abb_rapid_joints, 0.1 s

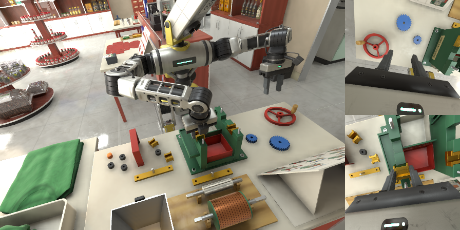R joints 104 17 -103 78 -60 90 -125, 443 -45 176, -27 6 -96, -4 100 7, 35. L joints 129 83 -108 129 -82 95 48, 344 327 233, 21 1 -98, 4 -100 0, 50. Torso joints 382. Base. Camera 885 -192 661, -77 10 -63, 21 97 -11
T_ROB_R: MoveAbsJ [103.7,17.3,-102.9,78.0,-60.2,89.6,-125.1], vmax, fine, tool0;
T_ROB_R: g_MoveTo 35.0;
T_ROB_L: MoveAbsJ [128.7,83.2,-107.7,128.6,-82.2,95.4,47.5], vmax, fine, tool0;
T_ROB_L: g_MoveTo 50.1;
Set_torso [382.1];
Set_base [0.0,0.0,0.0];

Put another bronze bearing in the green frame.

T_ROB_R: MoveAbsJ [104.3,16.5,-104.1,79.3,-62.3,88.6,-123.3], vmax, fine, tool0;
T_ROB_R: g_MoveTo 0.2;
T_ROB_L: MoveAbsJ [128.7,83.1,-107.7,128.5,-82.2,95.4,47.5], vmax, fine, tool0;
Set_base [-0.1,0.0,0.0];
